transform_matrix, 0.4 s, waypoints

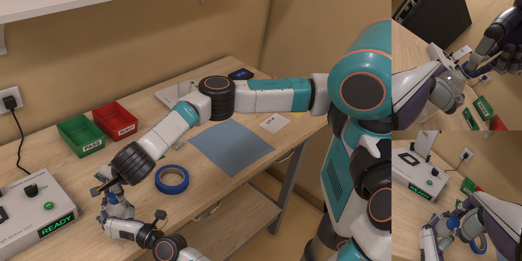R 623 21 151, 0 -1 -100, 62 -78 1, 17, tips 4 27 122, 26 57 122, 7 61 124, -8 29 64, -17 31 56. L 642 -10 86, 44 -90 -2, -90 -44 -1, 11, tips 16 -30 119, 20 -62 121, 5 -48 120, -13 -55 119, -28 -89 104. Camera 419 619 866, 0 -78 -63, -100 -5 6
right matrix: 0.784 0.620 0.003 0.623 0.620 -0.784 -0.006 0.021 -0.001 0.006 -1.000 0.151; gripper: 0.017; thumb: 0.004 0.027 0.122; index: 0.026 0.057 0.122; middle: 0.007 0.061 0.124; ring: -0.008 0.029 0.064; little: -0.017 0.031 0.056
left matrix: 0.002 -0.898 0.440 0.642 -0.017 -0.440 -0.898 -0.010 1.000 -0.006 -0.016 0.086; gripper: 0.011; thumb: 0.016 -0.030 0.119; index: 0.020 -0.062 0.121; middle: 0.005 -0.048 0.120; ring: -0.013 -0.055 0.119; little: -0.028 -0.089 0.104

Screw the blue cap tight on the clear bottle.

right matrix: 0.782 0.623 0.006 0.623 0.623 -0.782 -0.004 0.021 0.002 0.007 -1.000 0.150; gripper: 0.002; thumb: 0.020 0.071 0.101; index: 0.019 0.037 0.113; middle: 0.005 0.038 0.112; ring: -0.009 0.028 0.062; little: -0.017 0.031 0.057
left matrix: 0.001 -0.897 0.441 0.641 -0.020 -0.441 -0.897 -0.011 1.000 -0.008 -0.018 0.086; gripper: 0.000; thumb: 0.018 -0.052 0.112; index: 0.021 -0.052 0.119; middle: 0.004 -0.046 0.119; ring: -0.012 -0.054 0.118; little: -0.028 -0.092 0.104
